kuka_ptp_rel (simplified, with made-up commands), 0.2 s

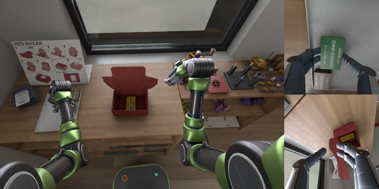R joints 6 10 128 5 -90 -143, 559 -200 239, 25 43 -87, -87 50 0, 26, tips 0 -22 145, 12 21 146, -12 21 147. L joints 16 16 86 -37 -88 -112, 550 425 29, 0 0 -100, 4 100 0, 51, tips 0 34 145, 12 -34 147, -12 -34 147. Torso joints 626. Base. Camera 103 -7 819, 54 -6 -84, -10 -99 0

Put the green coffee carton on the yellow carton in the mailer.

R: GRIP(26.3)
L: PTP_REL {A1 -0.83, A2 0.27, A3 3.79, A4 -0.27, A5 -3.69, A6 -1.85}
L: GRIP(35.8)
